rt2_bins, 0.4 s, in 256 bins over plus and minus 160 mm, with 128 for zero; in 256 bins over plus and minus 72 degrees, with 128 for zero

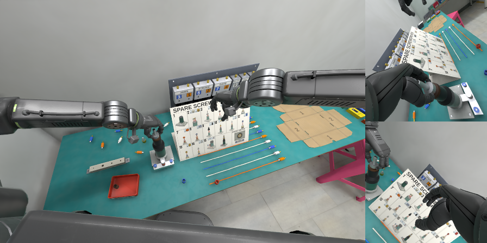R 462 -100 331, 0 0 -100, 86 50 0, 40, tips 12 13 105, 20 66 105, 5 65 105, -8 34 56, -18 33 50. L 423 144 221, -2 2 -100, -68 73 3, 21, tips 13 -23 104, 20 -57 105, 5 -56 105, -8 -34 48, -18 -34 44. Base. Head 4 52. Camera 129 6 701, 61 5 -79, 8 -100 0

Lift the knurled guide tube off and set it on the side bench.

0 128 128 128 128 128 128 129 128 128 128 128 128 128 128 128 128 128 128 128 128 128 128 127 127 129 127 128 204 235 127 128 128 128 128 128 128 128 128 127 127 127 128 127 127 128 128 128 128 128
